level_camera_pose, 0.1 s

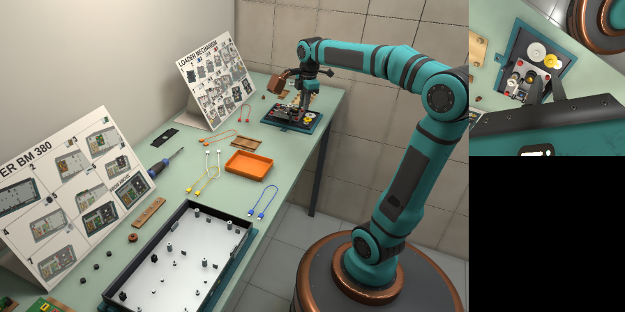R 276 673 1257, 0 100 0, 29 0 -96, 19. Base. Camera 1613, 0 59 81, 100 0 0
R569668564500600500529500404019 B500500500

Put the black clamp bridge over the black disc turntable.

R549667555500600500540500408019
